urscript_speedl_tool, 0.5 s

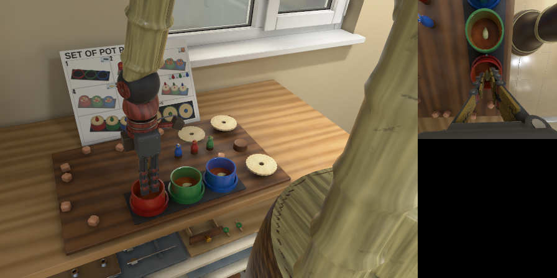R -121 566 566, 0 100 0, 44 0 -90, 13. Base. Camera 651, 3 59 80, 100 -6 0

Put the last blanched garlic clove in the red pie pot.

speedl(in_tool([0.000, -0.001, 0.055, 0.01, -0.01, 0.00]), a=5)
rq_move(233)
set_base([0.000, 0.000, 0.000])
